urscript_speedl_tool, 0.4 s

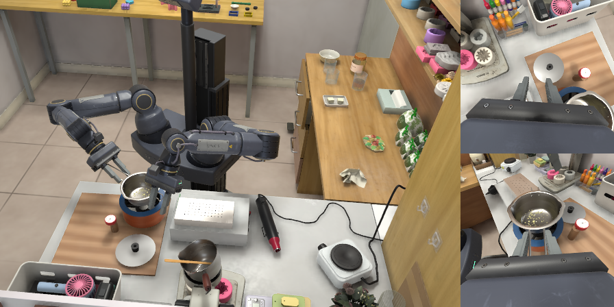R -350 1020 1065, 70 55 -46, -55 1 -83, 33. L -199 978 881, -24 87 -43, -87 0 49, 34. Base. Camera 1165, 2 65 76, 100 -3 0

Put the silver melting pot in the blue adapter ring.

speedl(in_tool([-0.066, 0.000, 0.044, -0.01, -0.01, -0.02]), a=5) # right
rq_move(201) # right
speedl(in_tool([0.000, 0.000, 0.000, 0.00, 0.00, 0.00]), a=5) # left
rq_move(176) # left
set_base([0.000, 0.000, 0.000])
